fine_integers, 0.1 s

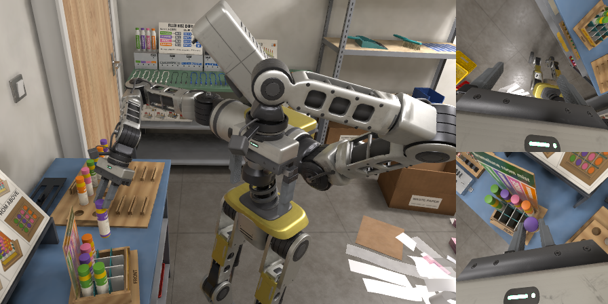R 430 -245 218, 56 13 -82, 23 -97 0, 27. L 320 246 493, 0 0 -100, 0 -100 0, 110. Base. Camera 719 570 865, -60 -62 -50, -74 67 6
43015,-24494,21782,-29122,-3438,-9190,2653,32039,24553,49292,-31409,-15,-4,11000,0,0,0

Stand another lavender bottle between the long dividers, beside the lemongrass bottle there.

44327,-19038,22430,-28930,-4070,-9121,2255,32045,24557,49295,-31417,-16,-4,11000,1,-5,-2
